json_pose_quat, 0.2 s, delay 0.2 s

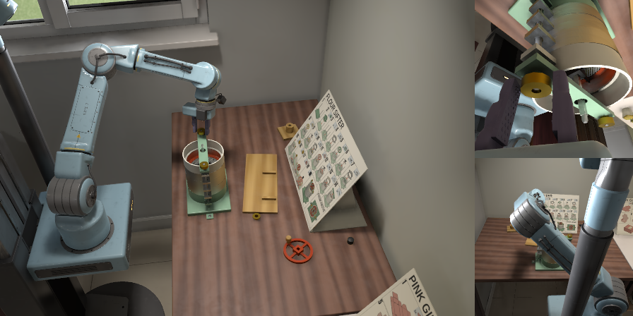R 467 247 219, -10 -18 -98, 89 -46 0, 34. Camera 468 -950 1153, 6 74 -67, 99 -12 -4
{"arm": {"position": [0.467, 0.247, 0.219], "rotation": [0.053, 0.851, 0.516, -0.090], "gripper": 0.034}}

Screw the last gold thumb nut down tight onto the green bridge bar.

{"arm": {"position": [0.467, 0.248, 0.219], "rotation": [0.002, 0.822, 0.569, 0.001]}}
